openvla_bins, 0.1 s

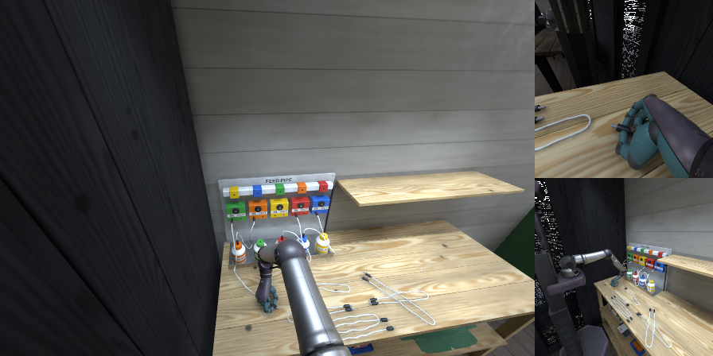R 31 604 829, 44 88 15, -55 40 -74, 0, tips 17 35 106, 19 57 108, 6 43 68, -10 40 61, -21 39 54. Base. Camera 929, 0 -88 -47

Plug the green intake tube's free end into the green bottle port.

125 118 124 128 128 128 0 128 128 128 128 128 128 128 128 127 128 128 127 128 128 128 128 128 128
